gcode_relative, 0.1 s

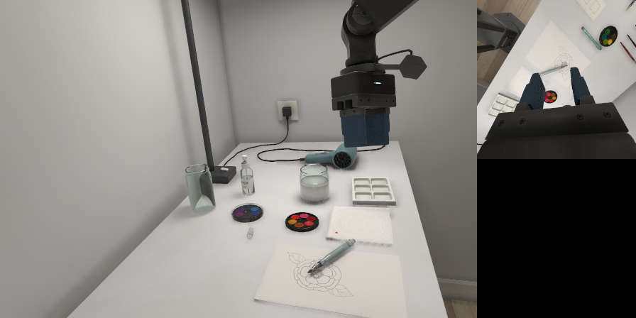R 342 141 271, -6 32 -95, 63 75 21, 44. Camera 347 717 457, 34 -88 -34, -94 -32 -12

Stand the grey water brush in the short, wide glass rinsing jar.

G91 G1 X3.8 Y-5.7 Z-15.2 A1.8 B1.7 C-7.4 S44.3
